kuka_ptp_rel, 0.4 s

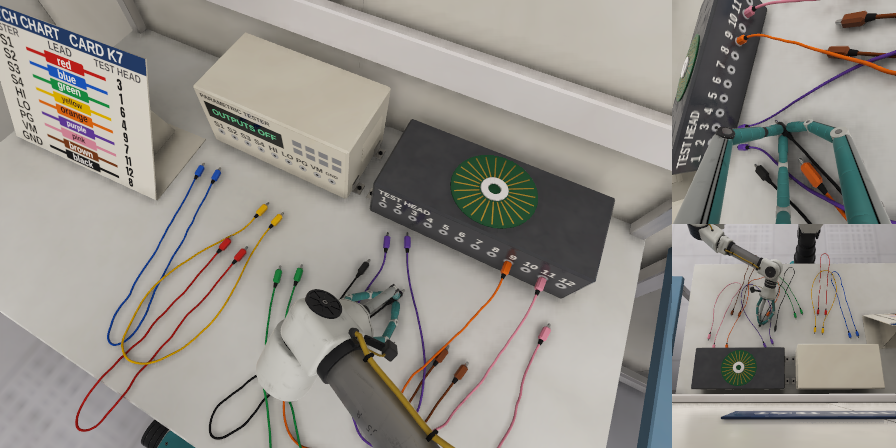R joints 114 57 -115 125 -136 79 99, 608 -289 13, 67 -28 -68, -63 27 -73, 8, tips 0 -8 198, 11 4 199, -11 5 199. Torso joints 263. Base. Camera 386 -288 724, 40 21 -89, 47 -88 0

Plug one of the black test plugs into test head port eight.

PTP_REL {A1 6.97, A2 2.35, A3 1.91, A4 1.70, A5 7.08, A6 2.12, A7 -5.30}
GRIP(0.0)
SET_thumb({thumb_x 0.0, thumb_y -0.9, thumb_z 0.9})
